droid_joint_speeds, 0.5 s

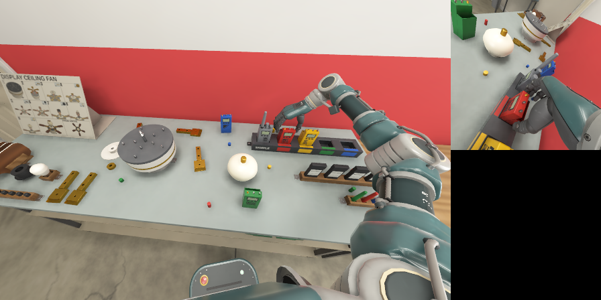R joints 71 56 -64 55 112 -86 -81, 586 -371 912, 0 0 -100, 21 98 0, 69, tips 15 2 124, 21 87 126, 4 86 126, -13 80 122, -28 85 110. Torso joints 661. Base. Head -9 50. Camera 130 -18 1378, 63 -10 -77, -16 -99 0

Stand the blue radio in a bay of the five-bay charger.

[0.12, 0.01, 0.05, 0.04, -0.03, -0.13, 0.11, 0.22, 0.000, 0.004, 0.000, 0.000, 0.002, 0.000, 0.000, 0.002, 0.000, 0.000, 0.011, -0.002, -0.001, 0.005, -0.003, 0.000, 0.000, 0.000, 0.000, 0.00, 0.00]
